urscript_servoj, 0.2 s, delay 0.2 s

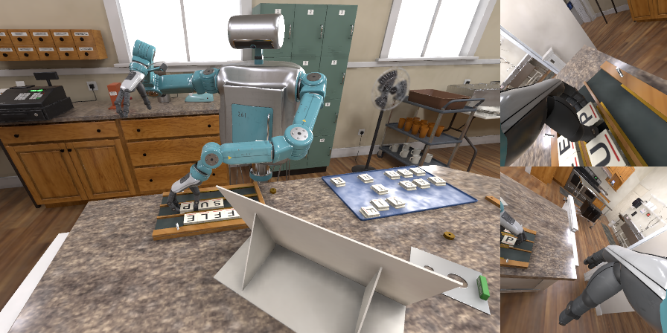R joints 68 73 -30 125 76 -97 42, 421 -342 314, 0 0 -100, 100 0 0, 96, tips 15 -12 123, 21 106 124, 4 106 125. L joints 68 8 -76 69 59 -53 3, 541 -62 35, 0 0 -100, -57 82 0, 43, tips 14 -17 124, 22 -75 126, 4 -75 125. Torso joints 367. Base. Camera 1031 412 542, -80 -37 -48, -42 91 -1
servoj([1.1934, 1.2695, -0.5243, 2.1825, 1.3261, -1.6882, 0.7407]) # right
rq_move(0) # right
set_thumb([0.015, -0.012, 0.123]) # right
set_index([0.021, 0.106, 0.124]) # right
set_middle([0.004, 0.106, 0.125]) # right
servoj([1.1853, 0.1355, -1.3195, 1.2017, 1.0325, -0.9170, 0.0598]) # left
rq_move(141) # left
set_thumb([0.014, -0.017, 0.124]) # left
set_index([0.022, -0.075, 0.126]) # left
set_middle([0.004, -0.075, 0.125]) # left
set_torso([0.367])
set_base([0.000, 0.000, 0.0000])

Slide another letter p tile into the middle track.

servoj([1.1940, 1.2690, -0.5247, 2.1825, 1.3253, -1.6892, 0.7407]) # right
servoj([1.1753, 0.1770, -1.3153, 1.2626, 1.0301, -0.9281, 0.0778]) # left
rq_move(120) # left
set_thumb([0.014, -0.013, 0.124]) # left
set_index([0.022, -0.079, 0.126]) # left
set_middle([0.004, -0.080, 0.125]) # left
set_base([0.000, 0.000, 0.0001])
